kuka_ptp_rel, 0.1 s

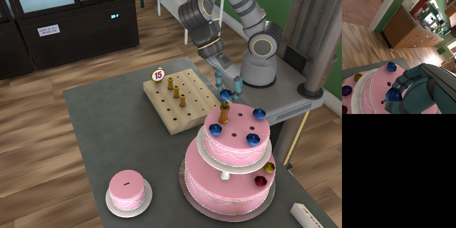R joints -133 -37 -87 94 -2 74 -69, 362 220 1064, -1 -1 -100, -38 93 0, 24, tips 13 21 104, 20 57 105, 5 58 105. Torso joints 501. Base. Camera 733 697 1571, -29 -65 -70, -91 42 -2

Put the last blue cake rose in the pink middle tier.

PTP_REL {A1 -0.51, A2 -0.10, A3 -0.36, A4 -0.31, A5 -0.12, A6 0.01, A7 0.06}
GRIP(8.7)
